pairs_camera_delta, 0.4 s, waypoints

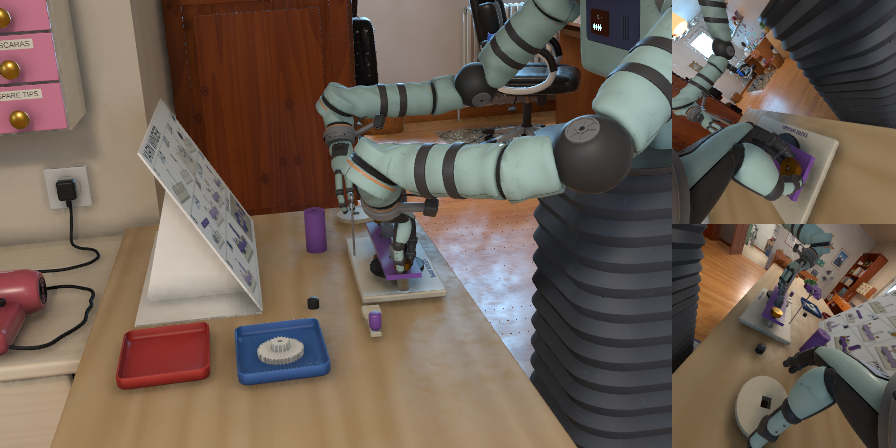R 36 -50 1581, 25 93 28, -25 34 -91, 81, tips 12 -11 103, 20 89 104, 5 90 106. L 102 59 1220, 6 94 34, -29 34 -90, 19, tips 13 -23 104, 20 -54 105, 6 -55 106. Base. Camera 529, -6 -94 -34

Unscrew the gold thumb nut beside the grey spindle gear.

R: position x=+8 y=-28 z=-42 rotation rx=+2.1 ry=+13.7 rz=+7.6 grip=-22 thumb thumb_x=+0 thumb_y=+13 thumb_z=+2 index index_x=+0 index_y=-15 index_z=+1 middle middle_x=+0 middle_y=-13 middle_z=+0 | L: position x=+0 y=+1 z=-1 rotation rx=-0.1 ry=-0.1 rz=+0.0 grip=-15 thumb thumb_x=+2 thumb_y=-16 thumb_z=-5 index index_x=-1 index_y=+8 index_z=-3 middle middle_x=-1 middle_y=+11 middle_z=-4 | base forward=+0 left=+0 turn_left=+0.0
